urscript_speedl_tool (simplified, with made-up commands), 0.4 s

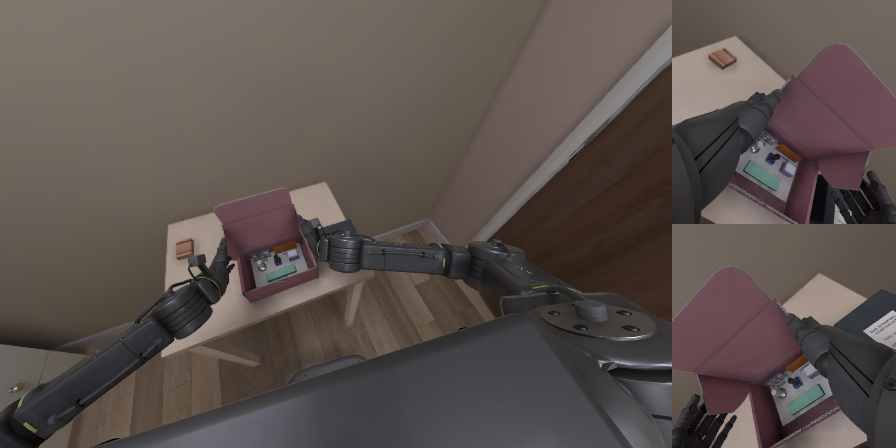R -132 502 313, -94 35 0, 17 45 88, 26, tips 47 87 62, 22 122 78, 4 130 85, -15 122 81, -33 103 71. L -219 502 278, 68 35 65, 73 -45 -51, 26, tips 47 -87 62, 22 -122 77, 4 -130 84, -15 -122 81, -33 -103 71. Base. Head -15 54. Camera 1471, 0 81 59, 100 0 0

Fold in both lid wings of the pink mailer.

right: speedl(in_tool([0.002, 0.004, 0.001, -0.01, 0.00, 0.00]), a=5)
right: rq_move(177)
right: set_thumb([0.000, 0.000, 0.000])
right: set_index([0.000, -0.001, 0.003])
right: set_middle([0.000, 0.000, 0.000])
right: set_ring([0.000, -0.002, 0.003])
right: set_little([0.000, 0.000, 0.000])
left: speedl(in_tool([0.003, -0.004, 0.002, 0.00, 0.00, 0.00]), a=5)
left: rq_move(176)
left: set_thumb([0.000, 0.000, 0.000])
left: set_index([-0.001, 0.003, 0.004])
left: set_middle([0.000, 0.000, 0.000])
left: set_ring([0.000, 0.000, 0.000])
left: set_little([0.000, 0.000, 0.000])
set_base([0.000, 0.000, 0.000])
set_head([0.00, 0.00])
